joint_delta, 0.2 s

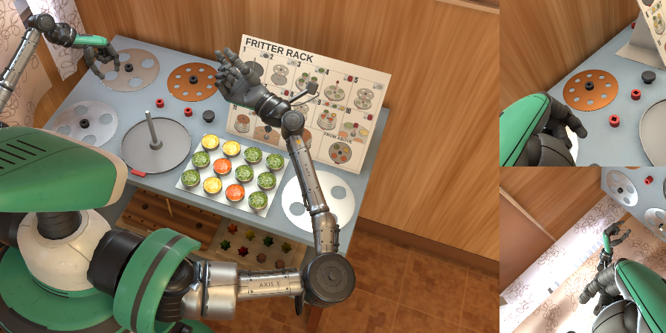R joints 80 64 -62 107 -10 32 -87, 532 -90 438, 12 70 70, 33 64 -69, 21, tips 15 22 124, 15 72 126, 6 43 74, -10 40 66, -21 39 60. L joints 60 50 -25 69 88 -83 -14, 591 339 154, -17 -37 -91, -91 42 0, 20, tips 15 -22 124, 15 -71 126, 6 -44 75, -10 -40 67, -21 -39 60. Torso joints 232. Base. Camera -187 -507 1213, 51 25 -83, 43 -90 -1

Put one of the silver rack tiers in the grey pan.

R434522519481681366570501t500500500i500500500m500500500r500500499l500500500 L500499500499500500499501t500500500i500500500m500500500r499500499l500500500
